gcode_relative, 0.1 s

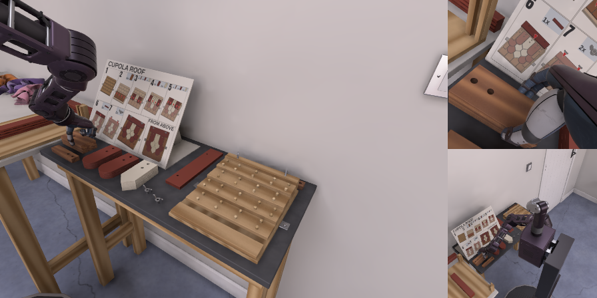R 478 27 34, 3 17 -98, 99 -15 0, 51, tips 13 8 105, 20 71 106, 5 71 105, -8 33 50, -18 34 46. Base. Camera -67 -706 475, 81 30 -50, 38 -92 6

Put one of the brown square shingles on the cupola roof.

G91 G1 X-0.6 Y-2.0 Z7.1 A-0.1 B-0.2 C-0.5 S35.8
M100 (ring) 0.1 0.9 -1.5
M100 (little) -0.3 0.1 -1.4
